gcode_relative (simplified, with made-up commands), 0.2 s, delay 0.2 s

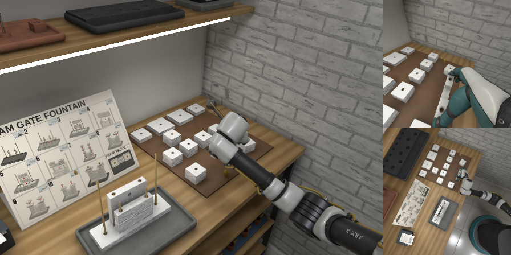R 487 -664 934, 38 -19 -90, -41 -91 2, 96, tips 15 -18 119, 21 110 122, 4 110 123, -12 106 122, -28 102 103. Base. Camera 333 190 1575, 26 -79 -56, -94 -35 6

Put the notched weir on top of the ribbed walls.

G91 G1 X30.0 Y34.4 Z17.6 A-0.9 B0.1 C0.0 S96.0
